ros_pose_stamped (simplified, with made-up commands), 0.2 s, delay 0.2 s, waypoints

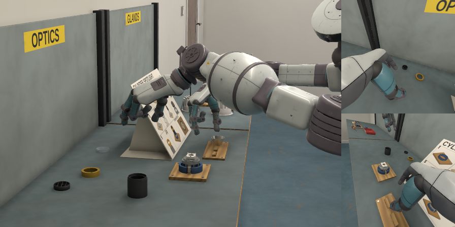R 627 53 106, -23 20 -95, 63 78 1, 45, tips 21 12 154, 22 100 155, 9 54 93. L 721 455 224, 40 -37 -84, -69 -72 -1, 51, tips 21 -10 153, 21 -106 155, 9 -55 92. Base. Camera 149 1928 600, 30 -93 -22, -95 -31 1
right_pose: {position: {x: 0.6265, y: 0.0527, z: 0.1055}, orientation: {x: -0.329, y: -0.932, z: -0.055, w: 0.143}}
right_gripper: {position: 0.0445}
right_thumb: {thumb_x: 0.0212, thumb_y: 0.0119, thumb_z: 0.1536}
right_index: {index_x: 0.0220, index_y: 0.0996, index_z: 0.1548}
right_middle: {middle_x: 0.0088, middle_y: 0.0540, middle_z: 0.0927}
left_pose: {position: {x: 0.7210, y: 0.4547, z: 0.2241}, orientation: {x: 0.890, y: -0.357, z: 0.265, w: 0.102}}
left_gripper: {position: 0.0506}
left_thumb: {thumb_x: 0.0215, thumb_y: -0.0096, thumb_z: 0.1529}
left_index: {index_x: 0.0214, index_y: -0.1064, index_z: 0.1545}
left_middle: {middle_x: 0.0086, middle_y: -0.0546, middle_z: 0.0925}
base: {forward: 0.0000, left: 0.0000, turn_left: 0.000}

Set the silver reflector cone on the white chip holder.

right_pose: {position: {x: 0.6246, y: -0.0150, z: 0.0992}, orientation: {x: -0.455, y: -0.865, z: -0.099, w: 0.186}}
right_gripper: {position: 0.0422}
right_thumb: {thumb_x: 0.0212, thumb_y: 0.0149, thumb_z: 0.1536}
right_index: {index_x: 0.0213, index_y: 0.0997, index_z: 0.1548}
right_middle: {middle_x: 0.0088, middle_y: 0.0540, middle_z: 0.0935}
left_pose: {position: {x: 0.7211, y: 0.4547, z: 0.2240}, orientation: {x: 0.891, y: -0.357, z: 0.263, w: 0.102}}
left_thumb: {thumb_x: 0.0217, thumb_y: -0.0090, thumb_z: 0.1532}
left_index: {index_x: 0.0214, index_y: -0.1070, index_z: 0.1546}
left_middle: {middle_x: 0.0086, middle_y: -0.0547, middle_z: 0.0926}
base: {forward: 0.0005, left: -0.0007, turn_left: -0.001}
